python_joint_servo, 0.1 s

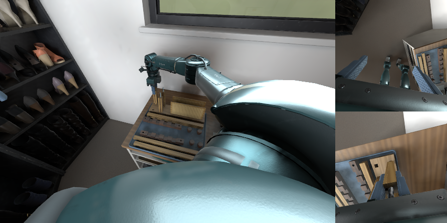R joints 79 36 -88 39 -92 80 -30, 604 -401 150, 0 0 -100, 54 -84 0, 23. L joints 121 28 -107 73 117 -97 42, 527 169 436, 0 0 -100, 0 -100 0, 110. Torso joints 422. Base. Head -42 47. Camera 89 -53 609, 51 -46 -73, -67 -74 0
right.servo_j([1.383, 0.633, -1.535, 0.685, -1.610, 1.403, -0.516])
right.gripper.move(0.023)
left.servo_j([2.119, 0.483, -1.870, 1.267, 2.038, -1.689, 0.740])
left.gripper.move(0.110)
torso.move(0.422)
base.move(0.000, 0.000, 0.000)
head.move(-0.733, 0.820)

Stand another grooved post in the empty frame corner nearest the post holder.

right.servo_j([1.474, 0.682, -1.528, 0.767, -1.611, 1.503, -0.483])
right.gripper.move(0.000)
